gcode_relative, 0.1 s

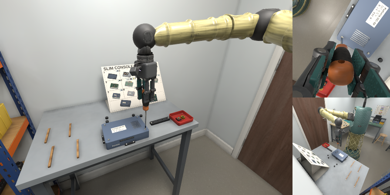R 660 -293 223, -1 -2 -100, 98 -20 -1, 30. Base. Camera 329 110 472, 57 -70 -44, -77 -63 1

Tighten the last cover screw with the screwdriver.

G91 G1 X0.6 Y1.0 Z0.2 A0.0 B0.1 C11.5 S21.6
